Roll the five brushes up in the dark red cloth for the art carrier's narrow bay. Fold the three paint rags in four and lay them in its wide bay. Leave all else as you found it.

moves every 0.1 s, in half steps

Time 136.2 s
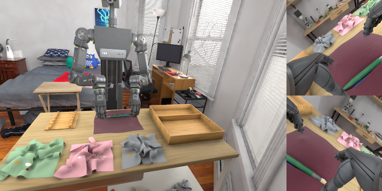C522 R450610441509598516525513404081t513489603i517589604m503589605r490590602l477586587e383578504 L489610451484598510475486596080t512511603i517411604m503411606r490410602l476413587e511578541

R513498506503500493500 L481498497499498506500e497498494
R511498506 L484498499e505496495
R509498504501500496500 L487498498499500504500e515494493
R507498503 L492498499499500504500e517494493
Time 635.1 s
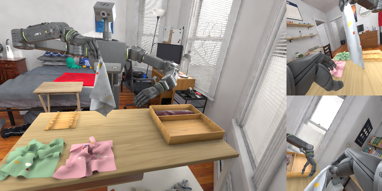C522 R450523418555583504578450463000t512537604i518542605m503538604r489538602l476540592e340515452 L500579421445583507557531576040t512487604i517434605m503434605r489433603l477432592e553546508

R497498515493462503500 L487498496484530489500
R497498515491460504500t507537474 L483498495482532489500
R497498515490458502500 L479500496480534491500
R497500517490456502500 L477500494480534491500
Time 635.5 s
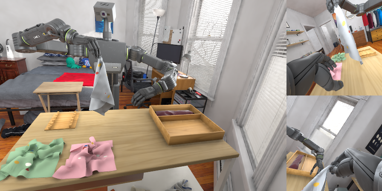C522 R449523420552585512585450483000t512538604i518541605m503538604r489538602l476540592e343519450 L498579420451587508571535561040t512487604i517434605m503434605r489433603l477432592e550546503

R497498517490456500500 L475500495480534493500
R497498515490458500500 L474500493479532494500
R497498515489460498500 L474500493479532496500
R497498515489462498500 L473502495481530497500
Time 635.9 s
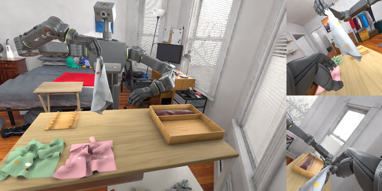C522 R449523422548586518586450507000t512538604i519542605m503539604r489538602l476540592e348523446 L494580419455589506582539542040t512487604i517434605m503434605r489433603l477432592e546548497

R497500515490464500500e532506484 L473502495484528499500
R496500513492468499500e528500487 L475500495484526499500
R498498511494472499500 L479500496486522501500
R498498509496476499500 L483500497488518500500
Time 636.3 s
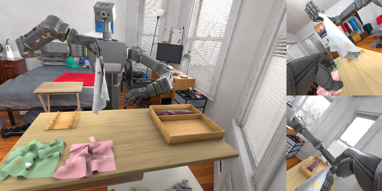C522 R448523424545586523583450524000t512539604i519542605m503539604r489538602l476540592e352524444 L490580417456590505587541526040t512487604i517434605m503434605r489433603l477432592e542549493

R499498508496482499500 L487500498492512499500
R499500506496488499500 L492500499494508499500
L494498501
hold
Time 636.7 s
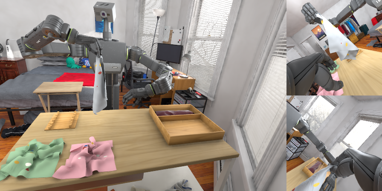C522 R448523425544586524581450531000t512539604i519542605m503539604r489538602l476540592e354524443 L489580417457590504588542521040t512487604i517434605m503434605r489433603l477432592e540549491

R498498502500498500500 L496498503500502500500
hold
hold
hold
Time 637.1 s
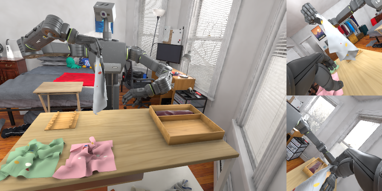C522 R448523425544586525581450531000t512539604i519542605m503539604r489538602l476540592e355524443 L488580417456590504589542520040t512487604i517434605m503434605r489433603l477432592e539549490

hold
hold
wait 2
L491492496501500496500t500497500i500503500m500503500r500503500l500503500
L482484489502502491500t501492499i500504499m500502499
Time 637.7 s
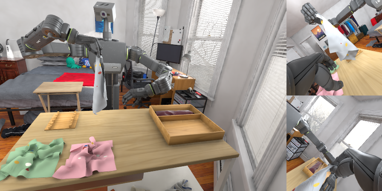C522 R448523425544586525581450531000t512539604i519542605m503539604r489538602l476540592e355524443 L488580417457590504589542520039t512487605i517435605m503435605r489434603l477433592e539549490

L463472476503502485500t500498500i500502500m500502500
L449466469504504479500t500493499i500504499m500503499
L438460465503504475500t500501500i500500501m500501500e449448442
L435460467505504473500
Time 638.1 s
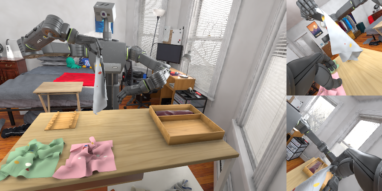C522 R448523425544586525581450531000t512539604i519542605m503539604r489538602l476540592e355524443 L482576412466594507593532519029t513481604i517439605m503438605r489436603l477435592e534544483

L432462472505504475500
L432468476506504477500e436442451
L429472479508504478500i500500499
L431476480510504480500
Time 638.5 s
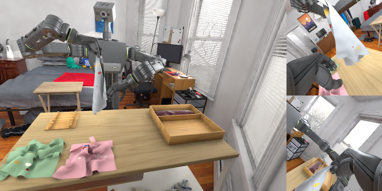C522 R448523425544586525581450531000t512539604i519542605m503539604r489538602l476540592e354524443 L471571407480597512597518518032t513483604i517438606m503438605r489436603l477435592e524535475

L436480483511502482500
L445484488511502484500e420466464
L457492498514502489500e432470474
Re504498499 L467496508517502493500e446474482
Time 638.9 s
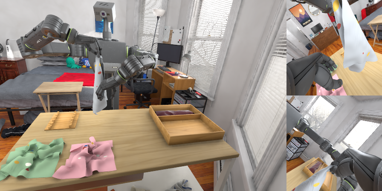C522 R448523425544586525581450531000t512539604i519542605m503539604r489538602l476540592e354524443 L462568405489598519598507517033t513483604i517438605m503438605r489436603l477435592e511529469

L475500521517500495500e465482488
L481502528518500497500e481486495
L486502533518500497500e492486499
L488504535518500499500e496490501
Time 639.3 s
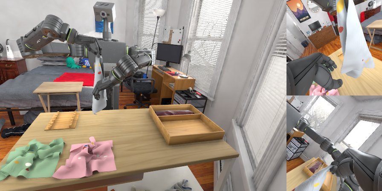C522 R448523425544586525581450531000t512539604i519542605m503539604r489538602l476540592e354524443 L458568408492595529598503517033t513483604i517438605m503438605r489436603l477435592e508526468

L490506536516500499500e502496500
L494506534516500499500e502500502
L495506529512500498500e502500500
L498504523510500498500
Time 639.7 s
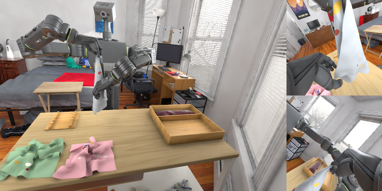C522 R448523425544586525581450531000t512539604i519542605m503539604r489538602l476540592e354524443 L456569414493592538598501517033t513483604i517438605m503438605r489436603l477435592e509524468

hold
hold
hold
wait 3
L501500506
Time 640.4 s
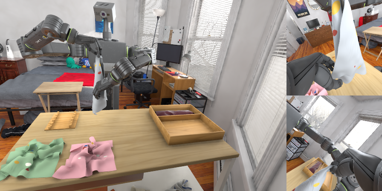C522 R448523425544586525581450531000t512539604i519542605m503539604r489538602l476540592e354524443 L456570415493591540598500518033t513483604i517438605m503438605r489436603l477435592e509524468

hold
L503498506
hold
hold
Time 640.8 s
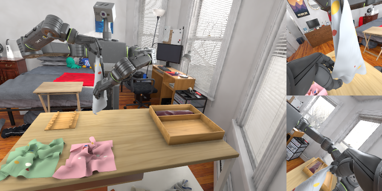C522 R448523425544586525581450531000t512539604i519542605m503539604r489538602l476540592e354524443 L456570415493591540598500518033t513483604i517438605m503438605r489436603l477435592e510524468

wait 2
L501500506t500497500i500503500m500503500r500505499l500504500
Lt500496500i500504500m500504500r500506499l500505500
Lm500504500r500506500l500505500
Lt500497500i500504500m500504500r500505500l500505500
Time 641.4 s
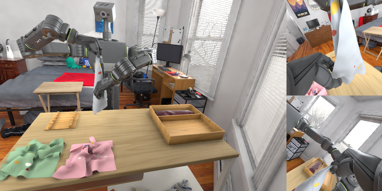C522 R448523425544586525581450531000t512539604i519542605m503539604r489538602l476540592e354524443 L456570416493591540598500518026t513480604i517441605m503441605r489442602l477440592e510524468

L501498504t500497500i500504500m500504500r500505500l500505500
Lm500504500r500505500l500505500
Lt499497500i500504500m500504500r500505500l500505500
Lt499497500i500504500m500504500r500505500l500505500
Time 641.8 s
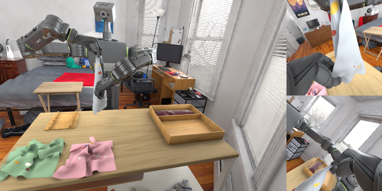C522 R448523425544586525581450531000t512539604i519542605m503539604r489538602l476540592e354524443 L456570416493591540598500518019t513477604i517445605m503446605r489448602l477446592e510524468

Lt500497500i500504500m500504500r500505500l500505500
Lt500496500i500504500m500504500r500505500l500505500
Lt500496500i500504500m500505500r500505500l500505500
Lt500496500i500504500m500505500r500505500l500505500
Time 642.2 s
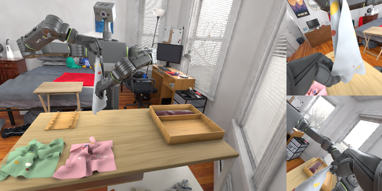C522 R448523425544586525581450531000t512539604i519542605m503539604r489538602l476540592e354524443 L456570416493591540598500518009t513473604i517450605m503451605r489454602l477452592e510524468

Lt500496500i500504500m500505500r500504500l500504500
Lt500496500i500504500m500505500
Lt500496500i500504500
Lt500496500i500505500
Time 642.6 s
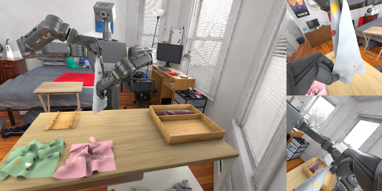C522 R448523425544586525581450531000t512539604i519542605m503539604r489538602l476540592e354524443 L456570416493591540598500518000t513468604i517455605m503457605r489458602l477456592e510524468

Lt500496500i500505500m500505500r500504500l500504500
Lt500495500i500506499
Lt500494500i500506498
Lt501488496i499508497m501503498
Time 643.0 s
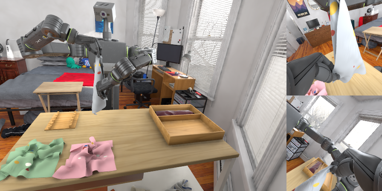C522 R448523425544586525581450531000t512539604i519542605m503539604r489538602l476540592e354524443 L456570416493591540598500518000t512469606i518457606m503460606r489461602l477460592e510524468

R501500504500502500500 L505498503t504472487i498516493m501508495
R501500504500504500500 L513496502498496502500t506460475i496524487m502513493
R503502504500510500500 L524494500495492505500t507458472i496525485m502513492
R502502502498516500500 L538490499491484508500
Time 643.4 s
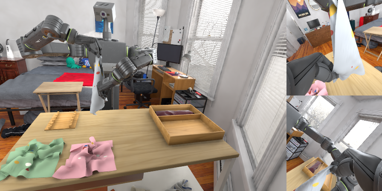C522 R448523425544586524582450529000t512539604i519542605m503539604r489538602l476540592e354524444 L458570415492592539598501519000t510464604i518460605m503462605r489462602l477460592e512524469

R504504501498522500500 L553488498489478508500
R504504501498528502500 L563484500488472510500t508462474i496522487
R504506501500530502500 L569482501486470511500e582492546
R504508499500532502500 L570480505484468511500e582488550
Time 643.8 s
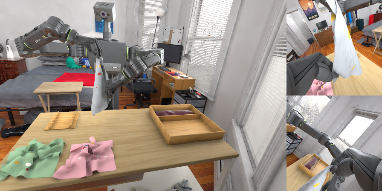C522 R449524424546587517585451518000t512539603i519542606m503539604r489538602l476540592e349524446 L467568414482593531594507532000t511464604i518460605m503461606r489462602l477460592e524524475

R504508499500532502500 L569480510485468509500
R504510499498534502500 L564480515485468507500
R506512499498534502500 L562480517485466507500
R506514497498534502500 L561478519485464507500
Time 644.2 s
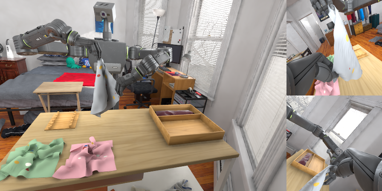C522 R449526423548588508588452501000t513539603i519543606m503538604r489538602l476540592e345522448 L477565415473595519586515548000t511464604i518460605m503461606r489462602l477460592e538521485

R507516497500536502500 L561476521485462507500
R509518496500538502500 L561472523485460505500
R511520496501538504500e492464512 L561470523485458505500e555476577
R514522497501538504500 L561470523486458503500e547474577
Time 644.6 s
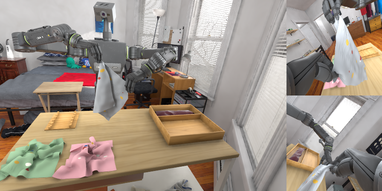C522 R451530422547588498587454483000t513539603i519543606m503538604r489538602l476540592e342518450 L487561418468595504573522565000t511463604i518460605m503461605r489462602l477460592e548519498

R514522497501538504500 L561470523486458503500
R514524497501538504500 L557472522486458501500
R513522495501538504500 L553472521487460498500
R513520495501536504500t506535475 L548474519489460498500
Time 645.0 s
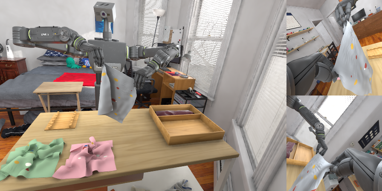C522 R453534420543590489582456465000t513540603i519544606m503537604r489538602l476540592e343512451 L497556421468594488556529578000t511463604i518460605m503461605r489462602l477460592e555515511

R515520495500536502500 L546476520489462496500
R515522495502538502500 L545476522491460496500
R518522497502540502500 L543476525491460494500
R517522495503542504500e541496478 L542476527493458493500i496523486e510480553
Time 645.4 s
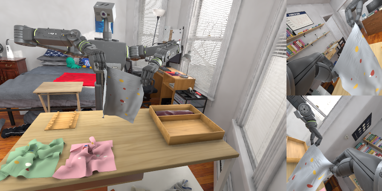C522 R456538419538590482574458448000t513540603i519544606m503537604r489538602l476540592e347511449 L505552424474594477538532587000t511463604i518460605m503461605r489462602l477460592e557510521

R520522496503540504500e547494477 L540476527493458493500e511498549
R519522494503540504500 L540478529493458493500e512514543
R520522496502538502500m501492495 L540478527492460491500
R518520497502538502500 L535478526492462491500
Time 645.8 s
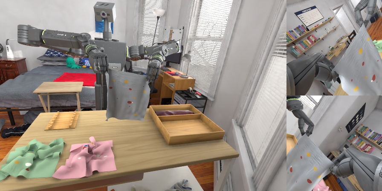C522 R459542418532592475561460432000t513540603i519545606m503537604r489538602l476540592e355510446 L512549428485594468518534592000t511463604i518460605m503461605r489462602l477460592e559510529

R514520497502534502500 L531480523495466493500
R512516498502530502500 L526482522497470493500
R507514497502522502500 L522486518497476494500
R506508497502516502500 L517490513497482496500
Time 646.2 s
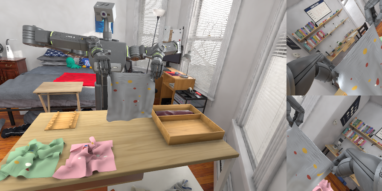C522 R462545417526592472549462421000t514540603i519545606m504537604r489538602l476540592e362510443 L517546431494593464503537593000t511463604i518459605m503461605r489462602l477460592e560512533

R502506498500510502500 L510494510498488498500
hold
hold
hold
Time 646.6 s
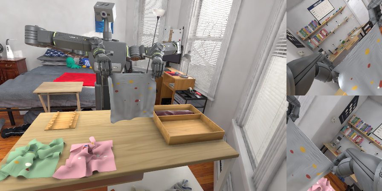C522 R463546417524592471546462419000t514540603i519545606m504537604r489538602l476540592e365510442 L518545432497593462498538593000t511463604i519459605m503461605r489462602l477460592e560512534

L500498502
hold
hold
hold
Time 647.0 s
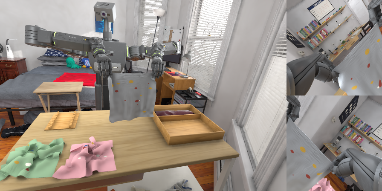C522 R463546417524592471545462419000t514540603i519545606m504537604r489538602l476540592e365510442 L518545432497593462498538593000t511463604i519459605m503461605r489462602l477460592e560512534

hold
hold
hold
hold
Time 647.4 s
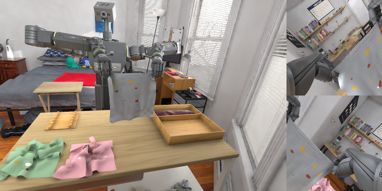C522 R463546417524592471545462419000t514540603i519545606m504537604r489538602l476540592e365510442 L518545432497593462498538593000t511463604i519459605m503461605r489462602l477460592e560512534

hold
hold
hold
hold
hold
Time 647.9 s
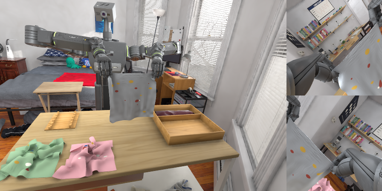C522 R463546417524592471545462419000t514540603i519545606m504537604r489538602l476540592e365510442 L518545432497593462498538593000t511463604i519459605m503461605r489462602l477460592e560512534

hold
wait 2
R493502503502504500500 L501502504502496500500
R493504507502510502500 L497504507504494497500
R492510512503518506500e527476501 L496510511506488497500
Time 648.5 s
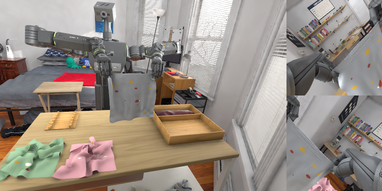C522 R463546417523593471544463418000t514540603i519545606m504537604r489538602l476540592e366510442 L518546432498593463497537593000t511463604i519459605m503461605r489462602l477460592e560512534

R493514516504524509500e539462503 L493516516507482497500
R493520520505530513500e552448507 L491520518509478496500
R494522521506532513500e559446509 L490522520511474496500
R494522521506534513500e564440515 L488522521513474495500
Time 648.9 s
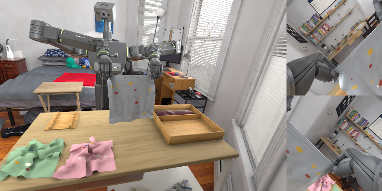C522 R462549420514594470533467412000t514541603i519546607m504537603r489538602l476540592e374503442 L517549435504594467487533594000t511462604i519459605m503461605r489462602l477460592e560511531

R493520520508532511500e565434522 L487522519511476496500
R493516516506526509500e555440524 L489518516509482496500
R494510511503520507500e542454521 L492512512507486497500
Re527474513 L493506507
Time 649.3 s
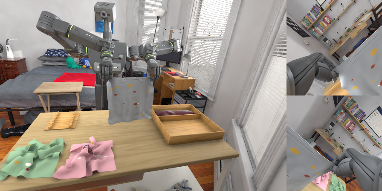C522 R461552422504596472520472406000t514541603i519546607m504537603r489538602l476540592e383493446 L516552437510596473477528593000t511462604i519459605m503461605r489462602l477460592e558508527

R495502505
L496500503
hold
hold
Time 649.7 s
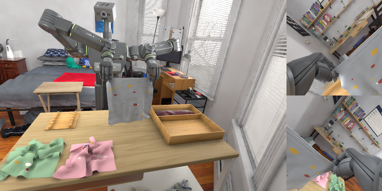C522 R461553423502596472519472406000t514541603i519546607m504537603r489538602l476540592e384491447 L516552438511596475475527593000t511462604i519459605m503461605r489462602l477460592e558508526

hold
hold
hold
hold
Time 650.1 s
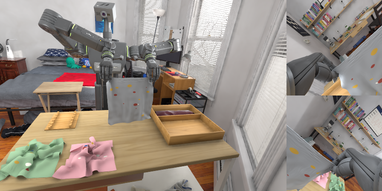C522 R461553423502596472519472406000t514541603i519546607m504537603r489538602l476540592e384491447 L516552438510596475476527593000t511462604i519459605m503461605r489462602l477460592e558508526

hold
hold
hold
hold
